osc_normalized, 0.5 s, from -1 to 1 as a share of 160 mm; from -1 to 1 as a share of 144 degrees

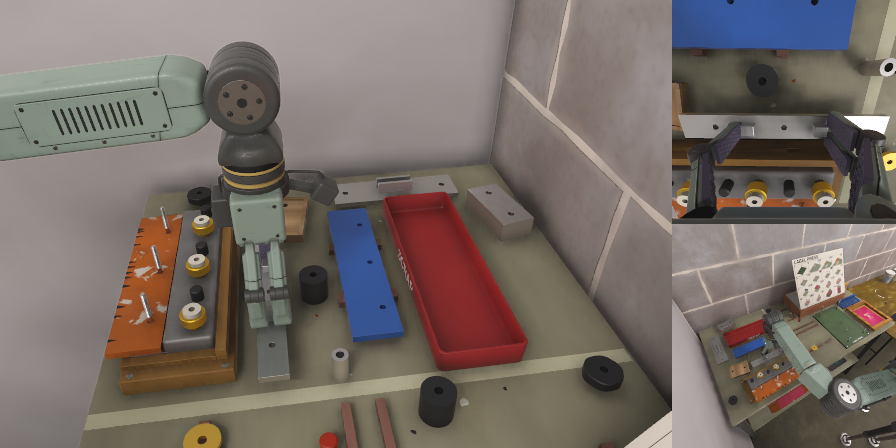R 774 -135 48, 0 0 -100, -81 -58 0, 100. Base. Camera 391 -442 484, 71 39 -59, 47 -88 -3

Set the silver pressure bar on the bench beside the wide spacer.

[-0.001, -0.002, -0.167, 0.000, 0.000, 0.000, -0.42, 0.000, 0.000, 0.000]
